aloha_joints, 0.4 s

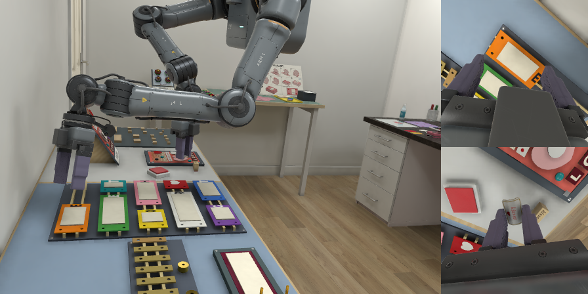R joints 75 -5 -123 103 -62 -21 68, 239 34 881, 0 0 -100, -77 -64 0, 26. L joints 19 16 -6 80 1 -91 26, 567 390 927, 13 30 -95, 45 -87 -21, 94. Torso joints 637. Base. Camera 475 1273 1276, -27 -92 -27, -96 25 10
[0.338, 0.285, -0.111, 1.398, 0.020, -1.591, 0.458, 1.00, 1.317, -0.094, -2.154, 1.804, -1.078, -0.373, 1.190, 0.27, 0.637, 0.000, 0.000, 0.000]

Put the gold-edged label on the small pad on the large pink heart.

[0.338, 0.285, -0.111, 1.398, 0.020, -1.590, 0.459, 1.00, 1.405, -0.091, -2.256, 1.882, -0.966, -0.351, 0.670, 0.26, 0.637, 0.000, 0.000, 0.000]
